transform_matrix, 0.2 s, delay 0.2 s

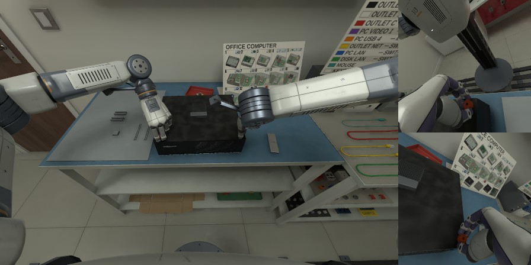R 491 -149 105, 0 1 -100, 91 -41 0, 11, tips 13 32 124, 23 57 124, 6 59 125, -10 43 56, -22 41 51. L 474 151 105, 0 -2 -100, 86 51 -1, 10, tips 15 -34 124, 24 -62 125, 6 -56 124, -10 -43 56, -22 -42 51. Base. Head 1 48. Camera 130 1 505, 67 1 -74, 1 -100 0
right matrix: 0.413 0.911 0.002 0.491 0.911 -0.413 0.006 -0.149 0.007 -0.001 -1.000 0.105; gripper: 0.011; thumb: 0.013 0.032 0.124; index: 0.023 0.057 0.124; middle: 0.006 0.059 0.125; ring: -0.010 0.043 0.056; little: -0.022 0.041 0.051
left matrix: -0.515 0.857 0.001 0.474 0.857 0.515 -0.017 0.151 -0.016 -0.008 -1.000 0.105; gripper: 0.010; thumb: 0.015 -0.034 0.124; index: 0.024 -0.062 0.125; middle: 0.006 -0.056 0.124; ring: -0.010 -0.043 0.056; little: -0.022 -0.042 0.051
base: 0.000 0.000 0.000
head: 0.014 0.837

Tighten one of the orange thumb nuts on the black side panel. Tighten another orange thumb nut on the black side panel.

right matrix: 0.671 0.742 0.002 0.491 0.742 -0.671 -0.003 -0.150 -0.001 0.003 -1.000 0.105; gripper: 0.000; thumb: 0.020 0.045 0.120; index: 0.022 0.054 0.123; middle: 0.006 0.055 0.123; little: -0.021 0.041 0.051
left matrix: -0.230 0.973 -0.001 0.472 0.973 0.230 -0.005 0.153 -0.005 -0.002 -1.000 0.105; gripper: 0.000; thumb: 0.012 -0.048 0.120; index: 0.023 -0.055 0.124; middle: 0.006 -0.054 0.122; little: -0.021 -0.041 0.052
